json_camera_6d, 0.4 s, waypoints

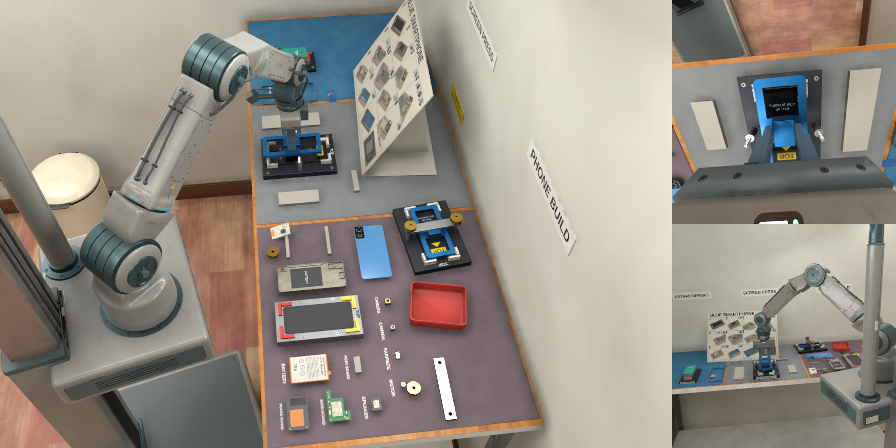R -114 -213 1662, -1 62 78, -11 -78 62, 30. Base. Camera 1238, 0 -62 -78
{"arm": {"position": [-0.114, -0.213, 1.662], "rotation": [-0.993, 0.084, -0.079, -0.115, -0.780, 0.615], "gripper": 0.030}, "base": [0.000, 0.000, 0.000]}

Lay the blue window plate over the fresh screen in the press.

{"arm": {"position": [-0.100, -0.204, 1.673], "rotation": [-0.993, 0.084, -0.079, -0.115, -0.780, 0.615], "gripper": 0.024}, "base": [0.000, 0.000, 0.000]}
